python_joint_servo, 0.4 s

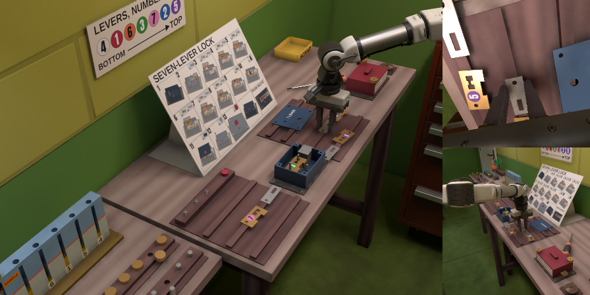R joints 65 102 -104 109 -82 73 126, 702 -99 11, -1 1 -100, 99 10 -1, 25. Torso joints 660. Base. Camera 107 1068 882, 52 -61 -59, -78 -63 -4
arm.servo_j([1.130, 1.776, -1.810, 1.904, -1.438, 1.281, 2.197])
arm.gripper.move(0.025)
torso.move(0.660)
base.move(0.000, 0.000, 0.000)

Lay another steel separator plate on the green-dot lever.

arm.servo_j([1.140, 1.797, -1.762, 1.911, -1.405, 1.318, 2.195])
arm.gripper.move(0.000)
